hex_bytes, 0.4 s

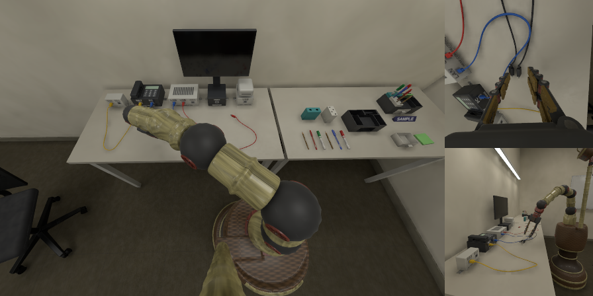R -378 718 506, -10 92 37, -30 33 -90, 44. Base. Camera 801, 0 88 48, 100 -1 0

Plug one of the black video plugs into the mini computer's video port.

7EF7FD890826828874CC6800800800
